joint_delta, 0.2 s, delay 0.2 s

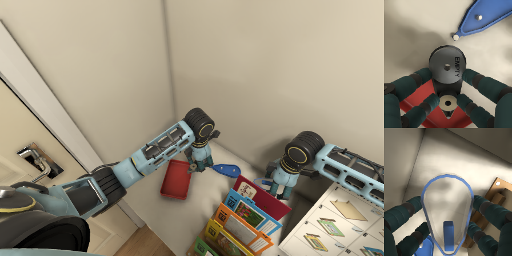R joints 69 37 -92 94 72 -77 -127, 466 -136 85, 0 1 -100, -99 -11 0, 53, tips 19 -35 130, 19 34 132, -19 29 131, -19 -28 131. L joints 26 17 -35 95 29 -106 94, 460 134 75, 0 -1 -100, -52 -85 1, 32, tips 18 23 130, 19 -26 131, -19 -17 131, -19 18 131. Torso joints 759. Base. Camera 127 28 676, 61 24 -75, 36 -93 0

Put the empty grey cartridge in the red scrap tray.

R500499500499500500499485t500524495i500464487m500466486r500535485 L397538605594470467696485t500489496i500519494m500521491r500480492 B500500500
